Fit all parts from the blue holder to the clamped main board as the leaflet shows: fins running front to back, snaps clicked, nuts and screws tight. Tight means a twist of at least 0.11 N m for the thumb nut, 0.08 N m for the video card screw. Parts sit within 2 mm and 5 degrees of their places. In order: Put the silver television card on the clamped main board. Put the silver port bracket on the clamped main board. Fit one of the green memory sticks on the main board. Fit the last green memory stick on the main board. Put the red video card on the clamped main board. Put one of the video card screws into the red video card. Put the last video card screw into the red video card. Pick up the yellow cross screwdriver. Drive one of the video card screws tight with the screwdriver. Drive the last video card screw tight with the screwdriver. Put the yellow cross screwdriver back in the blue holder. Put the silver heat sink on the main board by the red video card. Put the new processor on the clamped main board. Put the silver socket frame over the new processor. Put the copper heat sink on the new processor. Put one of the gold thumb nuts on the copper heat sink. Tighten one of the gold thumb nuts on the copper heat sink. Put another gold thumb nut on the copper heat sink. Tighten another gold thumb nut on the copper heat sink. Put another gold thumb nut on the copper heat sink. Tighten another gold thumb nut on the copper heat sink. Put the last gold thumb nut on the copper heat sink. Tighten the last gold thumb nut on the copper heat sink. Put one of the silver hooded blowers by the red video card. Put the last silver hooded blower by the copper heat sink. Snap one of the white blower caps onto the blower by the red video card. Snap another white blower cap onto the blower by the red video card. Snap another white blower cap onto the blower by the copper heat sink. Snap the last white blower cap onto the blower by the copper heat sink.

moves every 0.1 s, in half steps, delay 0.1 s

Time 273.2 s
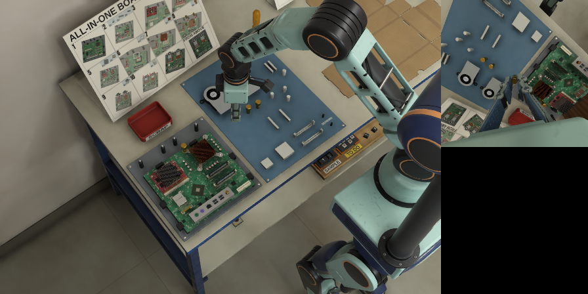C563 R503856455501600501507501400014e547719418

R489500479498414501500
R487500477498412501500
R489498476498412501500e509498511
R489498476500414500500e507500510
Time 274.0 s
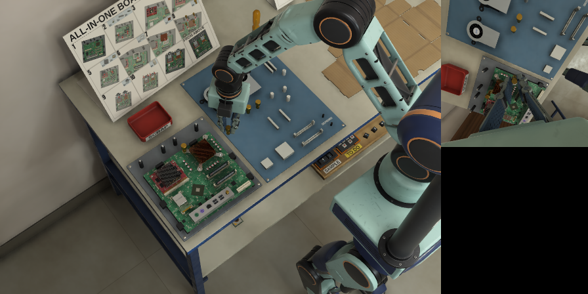C563 R498855445500600500599500485014e551719425

R489500476500412500500e506506521
R489500476500412500500e506508521
R489502476498412501500
R489500479498416501500
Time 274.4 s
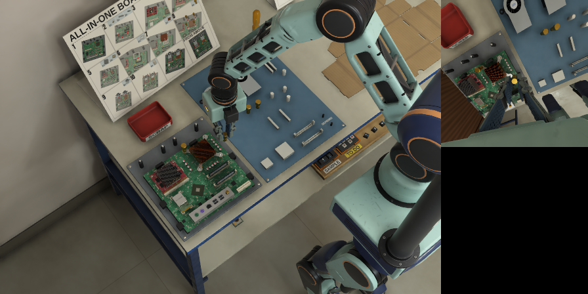C563 R496855440500600499587500549014e552720429

R490504480501422502500
R491510482500432500500
R495522486500452500500
R498534494498474501500
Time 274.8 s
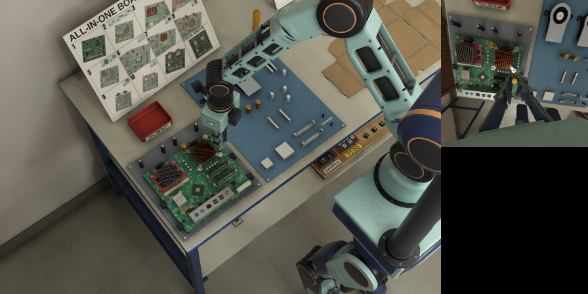C563 R493856436501600499544500590014e553723433

R499530496498488501500
R500518500
R500508500
R500504500
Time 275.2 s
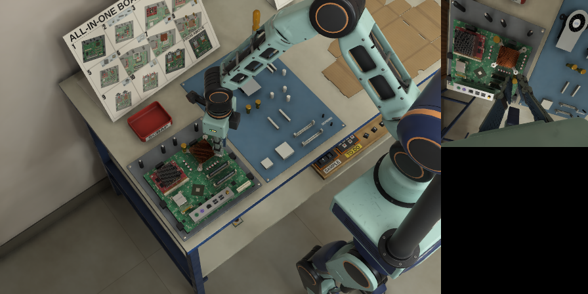C563 R493862435501600498532501595014e550726436

R500502500502500499500
hold
hold
hold
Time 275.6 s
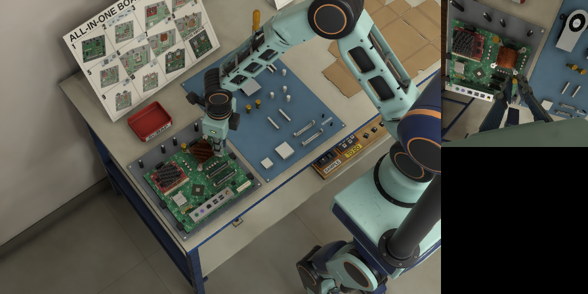C563 R493863435501600499532500595014e549727435

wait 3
R500502503501498502500
R498504507503498500500
R498504504
R498504501
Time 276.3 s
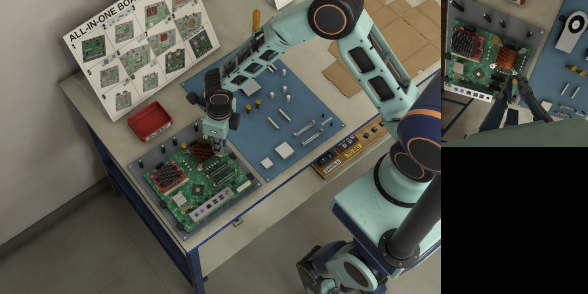C563 R493863436500600500531500595014e549727435

hold
hold
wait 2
R500502500
R500504500
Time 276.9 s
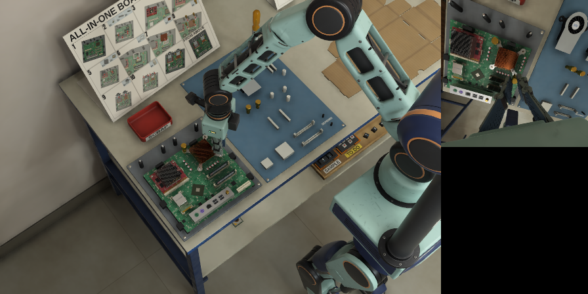C563 R492864436501600500532499595014e549727435

R500508500
R498510501
R498512501
R500510500
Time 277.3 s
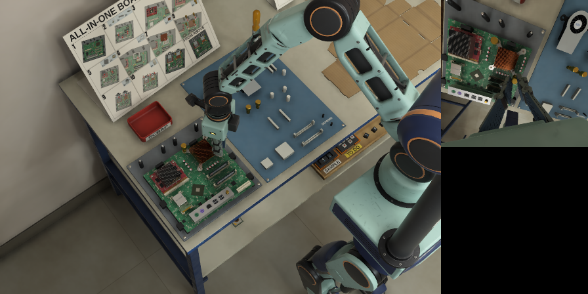C563 R492866436501600500532499595014e548728436

R500510500
R500508500
R500504500
hold
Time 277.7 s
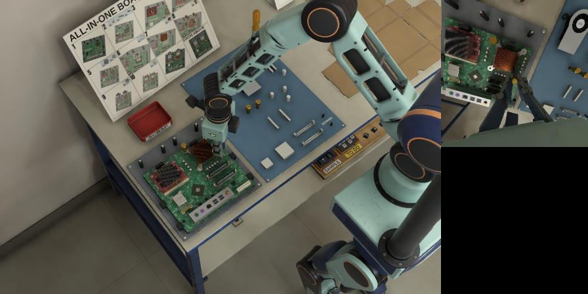C563 R492867436501600500532499595014e547730436

hold
R500502500502546499500
R500502500502590499500
R500502500503606500500e479488456
R500502500503604500500
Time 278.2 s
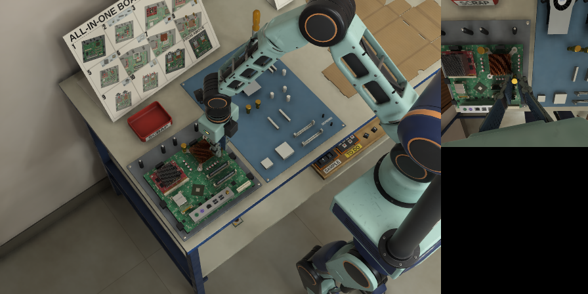C563 R492867436501600500569499572014e545729433

R498502501502606499500
R498502501500606500500e480496457
R500502503501606502500
R498502501503606500500
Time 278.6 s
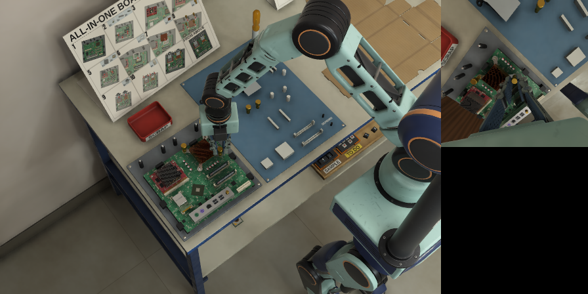C563 R493867436501600500600499500014e542727424

R498502501503604500500
R498502504501604502500
R498502504501606502500
R498502504503608500500
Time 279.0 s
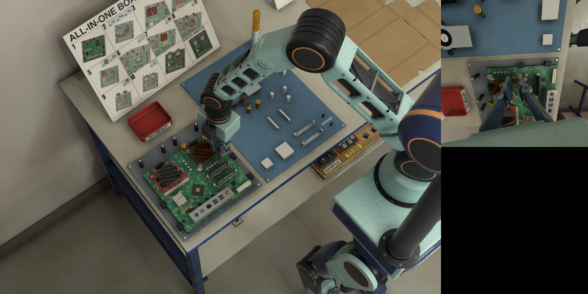C563 R493867436501600500569500428014e538726416

R498502504503606500500
R498500504501606502500
R498500507501604502500e481508456
R496500505503606500500
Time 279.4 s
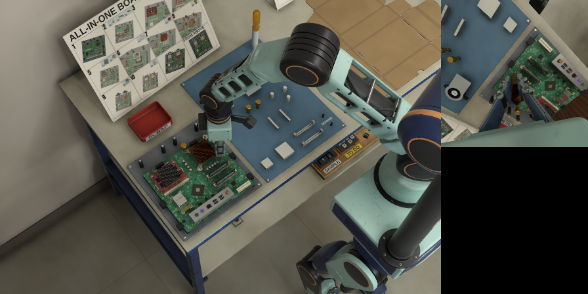C563 R493868435501600500495500400014e535727408

R498500507503606500500
R498500507504604502500
R498500507504606502500
R498500507504606502500
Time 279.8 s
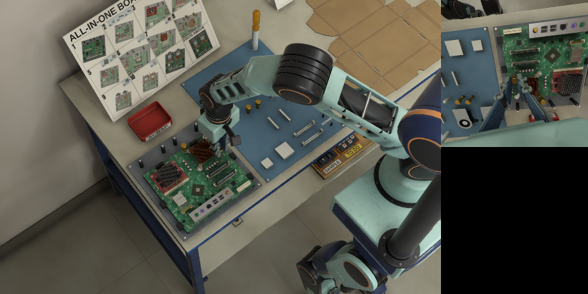C563 R493868435501600500424501435014e531729399

R498500507503606500500
R498500507504606502500
R498500507504606502500e486520455
R499500508502608503500
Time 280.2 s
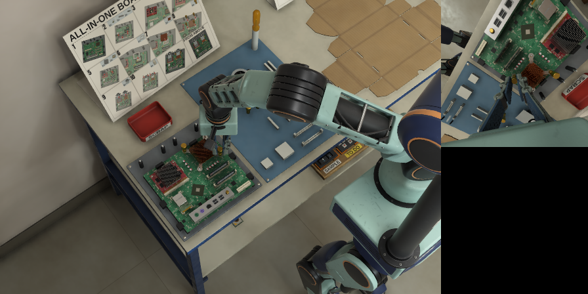C563 R493868435501600500401501510014e528732391

R499500508502606503500
R498500507504606502500e487526457
R498498507504606502500
R498498507504608502500
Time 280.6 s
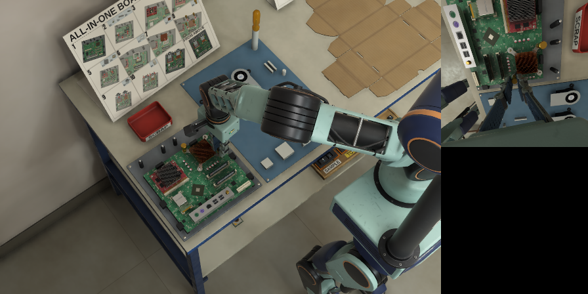C563 R493868435501600500439501579014e526736383

R498498507504606502500e488528461
R498498507504606502500
R498498507504606502500
R498498507502600503500e491528469
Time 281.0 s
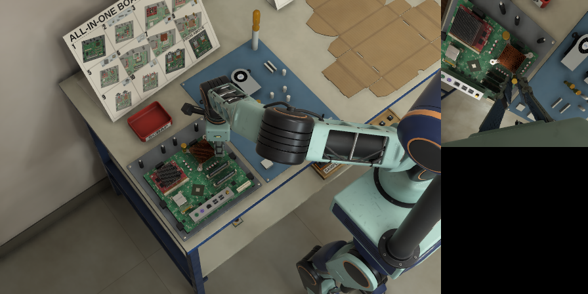C563 R493868435501600500515500599014e523742376

R498498507504560502500
R498498507503514500510
R498498507502458499508
R500500503500412497500
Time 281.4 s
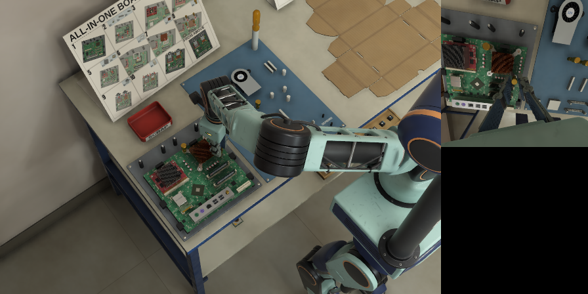C563 R492868436501600501545499589023e522746372

R500500500500392497500
R503500500502390499500e510474530
R503500500499392498500
R502500503499392498500
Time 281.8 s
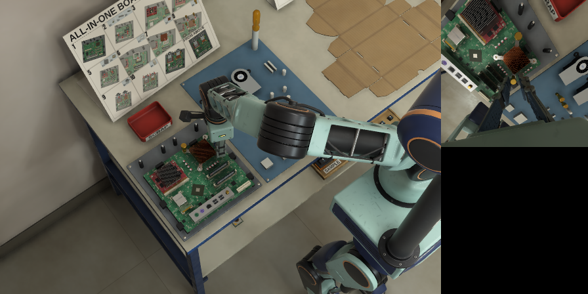C563 R492868436501600501467499595023e524740377

R498500501499390498500
R500500500500390497500e512478531
R500500500500392497500
R500500500499390498500
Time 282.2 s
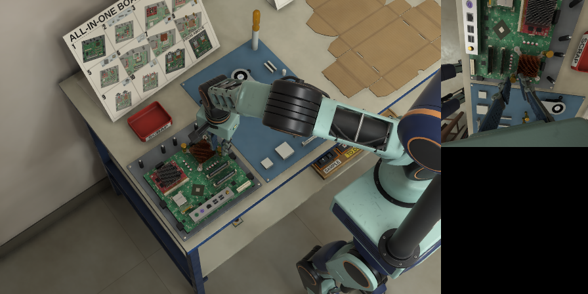C563 R492868436501600501408501539022e526735385

R500500500499392498500e514482537
R502500499499394498500
R502500499499390498500
R501500502499390498500
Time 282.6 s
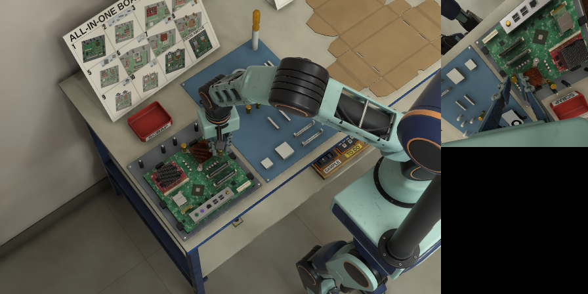C563 R492868436501600501409501459022e530731394

R500500500499392498500
R499500498499394498500e512492531
R499500498499392498500
R499500498499392498500
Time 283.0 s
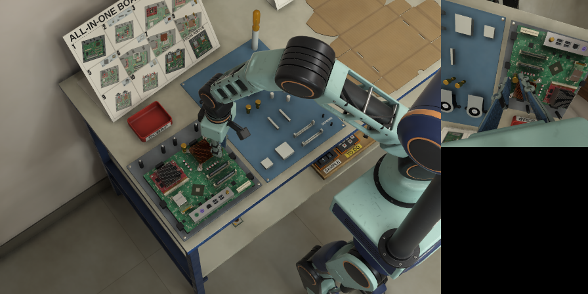C563 R492868436501600501470501405022e533728402

R500500500500394500500
R500500500500392500500
R502500499499390498500
R500500500499392498500
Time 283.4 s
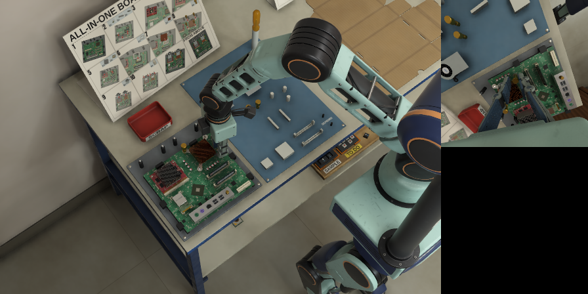C563 R492868436501600501550500414022e536726411

R500500500499394498500e512498531
R500500500500390500500
R500500497500392500500
R502500499499394498500
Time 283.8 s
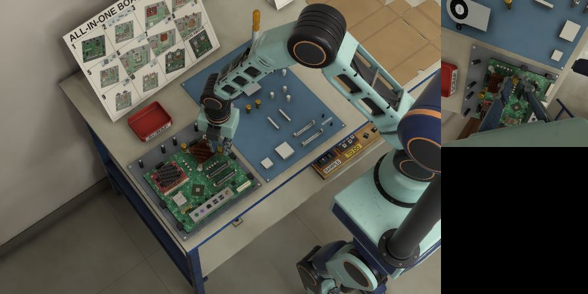C563 R492868436501600501598499479022e539726419

R500500500499392498500
R500502500500392500500
R500502497500394500500e516508533
R500500497499390498500
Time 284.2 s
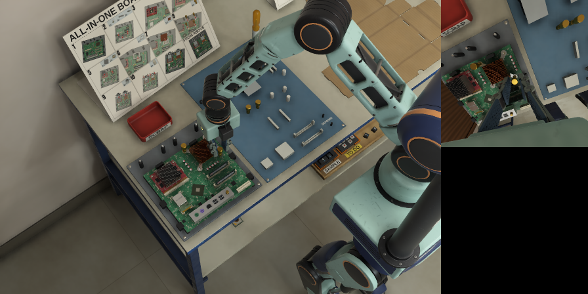C563 R492868436501600501582498558022e543727427

R502500499497392500500
R501500502497398500500
R500500500500436500500e514512535
R499500498
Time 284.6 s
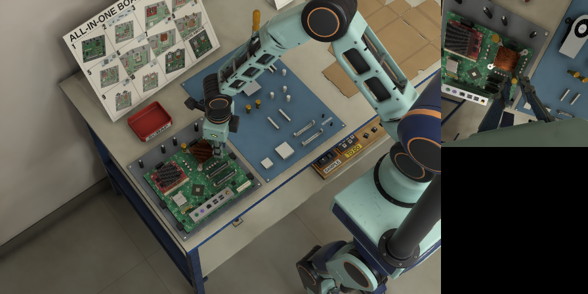C563 R492868436501600501519499598022e547730436

hold
R502500499500500500477
R500500500
hold
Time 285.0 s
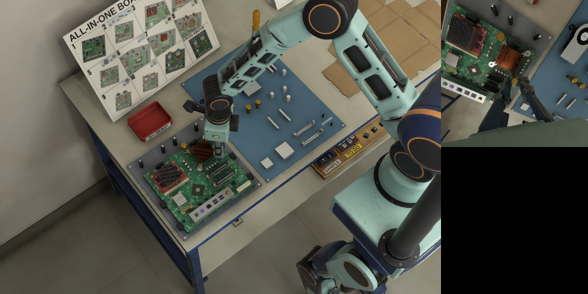C563 R492868436501600502515498599016e548731438

hold
hold
hold
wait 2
R500500500498548501500
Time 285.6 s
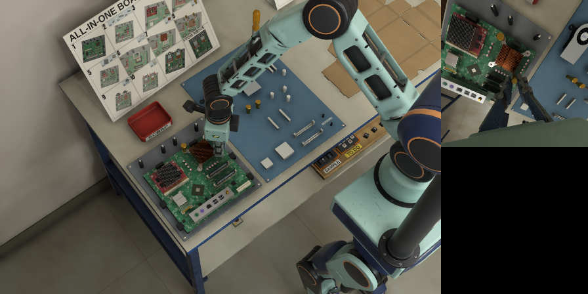C563 R492868436501600502515498599014e548731438

R500500500498594501500
R498500501500608500500
R498500501502608499500
R498500501502610499500
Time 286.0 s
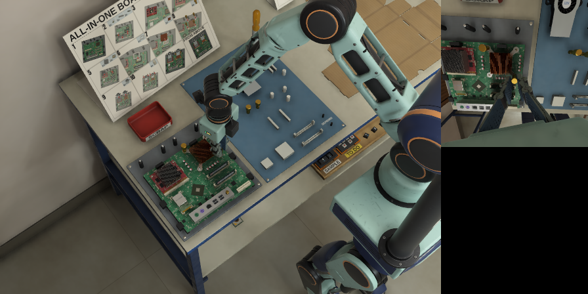C563 R493868436501600500565499576014e546729434

R498500501503608500500
R498500501503608500500e481492452
R498500504502608499500
R498500504500610500500
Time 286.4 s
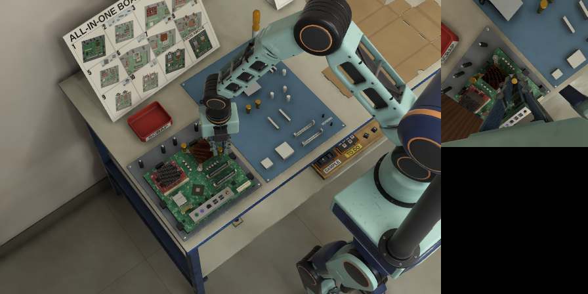C563 R493868436501600501600499504014e542727425

R498500504503608500500
R498500504503608500500
R498500504503608500500
R498498504503608500500e482500453
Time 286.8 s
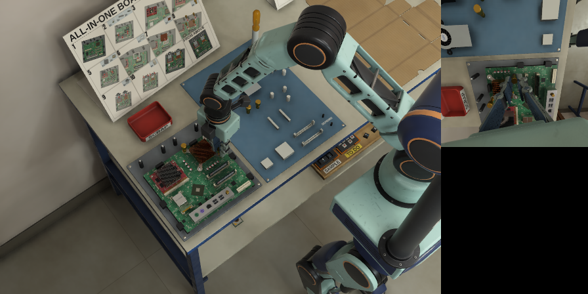C563 R493868436501600500570499428014e539726417

R499498506503606500500
R499498506503610500500
R499498506504608502500
R499498506504610502500
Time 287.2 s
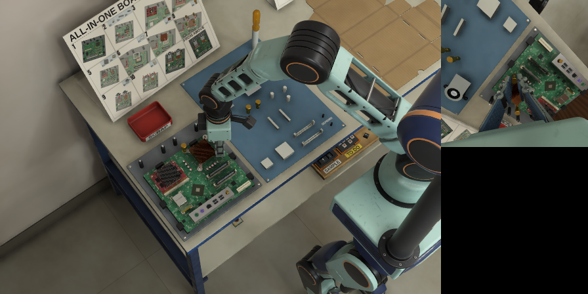C563 R493868436501600500494500400014e535727409

R499498506503608500500
R499498506503608500500e482512453
R499498506503608500500
R499498506504612502500
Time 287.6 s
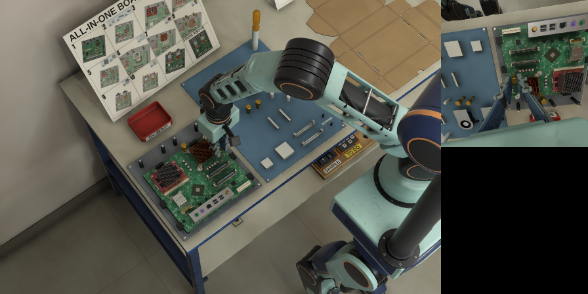C563 R493868435501600500423501437014e532729400

R499498506504612502500
R498498507503608500500
R498498507501608502500e485520454
R498498507504608502500
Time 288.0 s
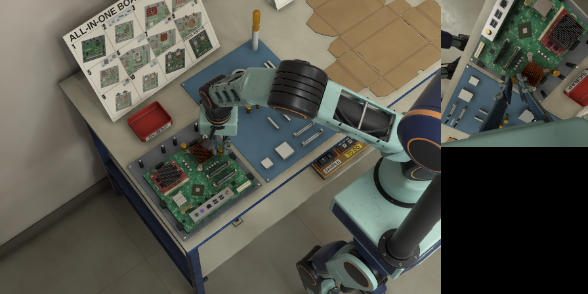C563 R493868435501600500401501516014e529732392

R498496507504610502500
R498496507504608502500
R498496507504608502500
R498496507504606502500
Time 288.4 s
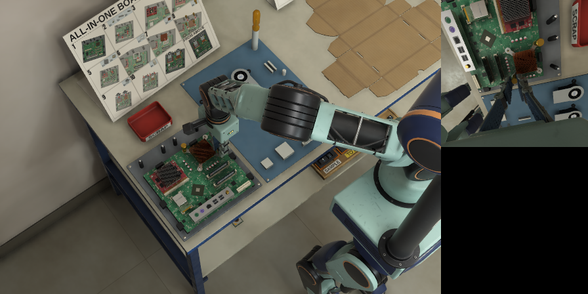C563 R493868435501600500446501584014e525737383

R498496507502608503500e489528463
R498496507502610503500
R496496508504600502500
R496496508504562502500
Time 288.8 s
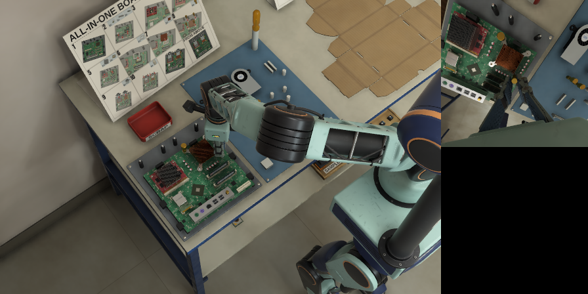C563 R493868435501600499525500597014e523743376

R496496508503516500510
R496496508503456500508
R498496507503412500500e507478520
R504502499500394497500
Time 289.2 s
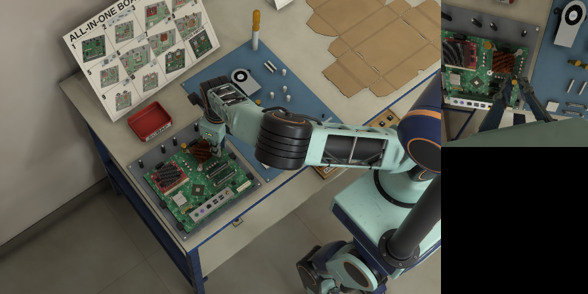C563 R492868436501600501538499593022e523743375

R504502499500392497500
R503502500500390497500
R501500502499390498500e511476534
R501498502499392498500
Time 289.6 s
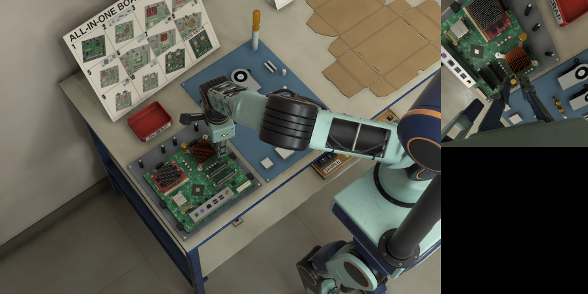C563 R492868436501600501457499591023e525738381

R501500502499390498500
R500500500499392498500
R499500498499392498500
R499500498499392498500
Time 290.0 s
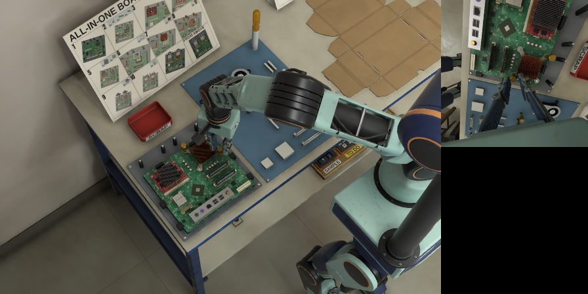C563 R493868436501600501404501529023e528733390

R500500500499392498500
R500500500500392497500e513488533
R500500500499390498500
R500500497499392498500
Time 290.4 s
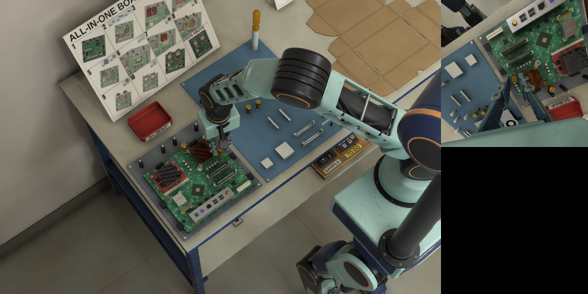C563 R492868436501600501414502449023e531729398

R500500500499394498500e513490533
R500500500499392498500
R500500500499390498500
R502500499500390500500
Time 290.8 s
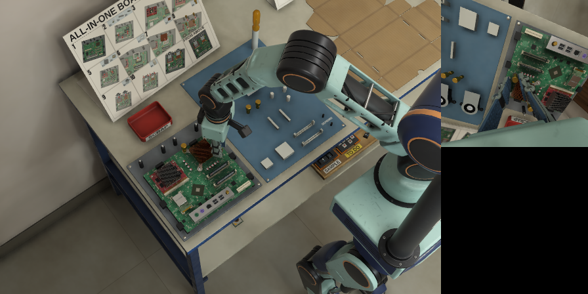C563 R492868436501600501479501402023e534727406

R502500499500392500500
R500500500499392498500
R500500500499390498500
R499500498499392498500e514500532
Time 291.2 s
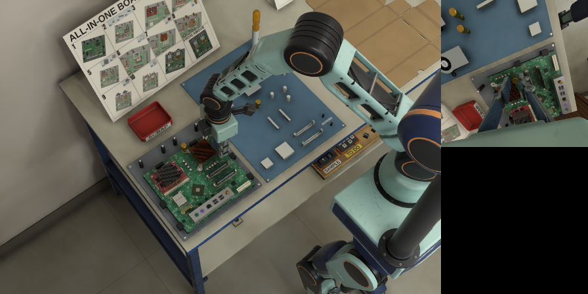C563 R492868436501600501559500419023e538726415

R499500498499392498500
R500500497500392500500
R502500499500392500500
R502500499499394498500
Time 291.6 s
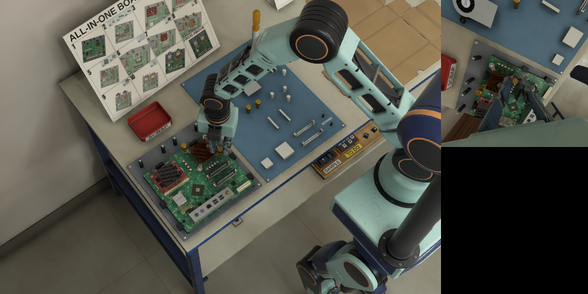C563 R492868436501600501599499489023e541727423

R500500500499394498500e515508536
R500502500497392500500
R502500499497392500500
R500500500500392500500
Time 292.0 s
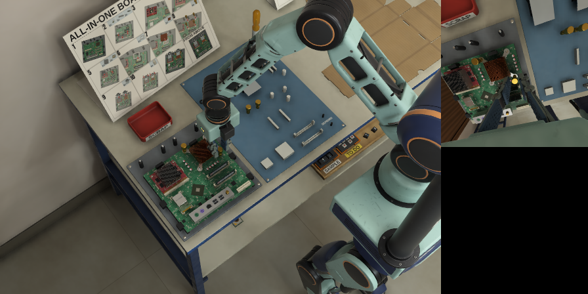C563 R492868436501600501575498566023e545728431

R502500499500398500500
R502500499498438501500
R500500500498478501500
hold
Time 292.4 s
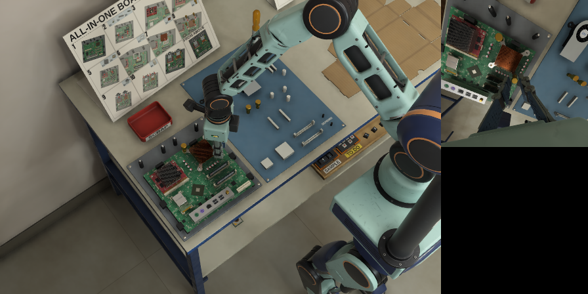C563 R493868436501600501517499599023e548731439

R500502500500502500477
R500500500
hold
hold
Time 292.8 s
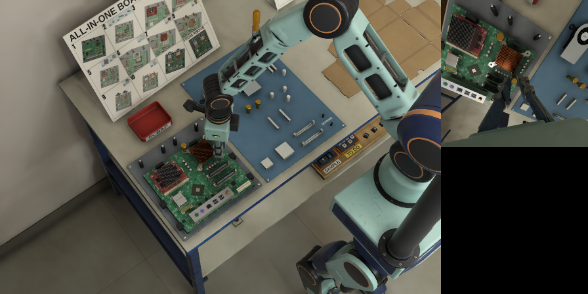C563 R492868436501600501516499599017e548731439

hold
hold
hold
hold
R500500500500546500500
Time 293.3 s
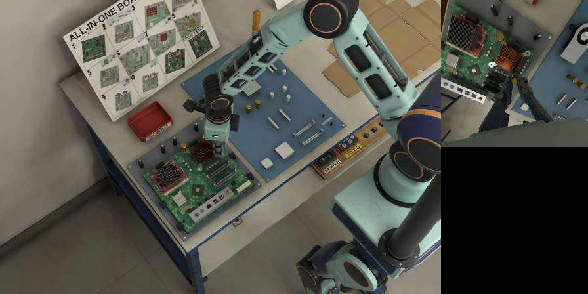C563 R492868436501600501516499599014e548731439

R500500500500592500500
R500500500502610499500
R498500501502610499500
R498500501500608500500
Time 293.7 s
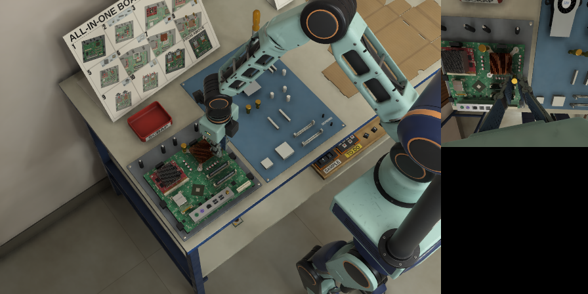C563 R493868436501600501565499576014e546729434

R498500501501610502500
R498500501503608500500
R498500501502608499500
R500500503500606500500
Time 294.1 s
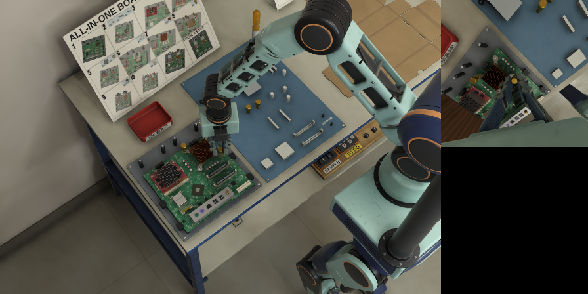C563 R493868436501600501600499502014e542727426

R500498503503610500500
R498498504503610500500e481496452
R498498504503606500500
R498498504501606502500
